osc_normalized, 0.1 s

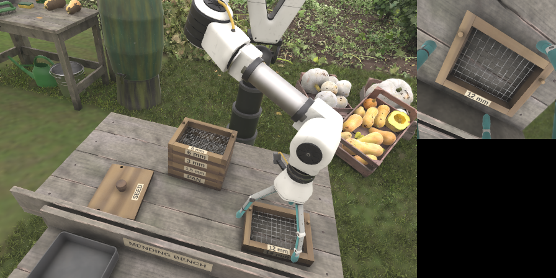R 665 15 855, 0 0 -100, 15 99 0, 175, tips 0 -96 199, 83 48 200, -84 48 199. Camera 1041 -203 1460, -75 3 -66, -5 99 10

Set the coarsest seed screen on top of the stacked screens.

[0.001, 0.001, -0.038, 0.000, 0.000, 0.000, -0.96, 0.000, 0.013, 0.000, -0.012, -0.006, 0.000, 0.012, -0.006, 0.000]
